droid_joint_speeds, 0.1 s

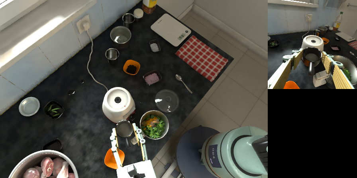R joints -18 26 125 -70 67 -32, 655 -99 194, 19 -85 -50, -97 -22 1, 72. Torso joints 20. Base. Camera 654 7 966, -5 -36 -93, -100 3 4

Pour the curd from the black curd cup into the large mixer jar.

[0.23, 0.16, -0.09, -0.70, -0.40, -0.03, 0.63, 0.000, 0.000, 0.000, 0.00]
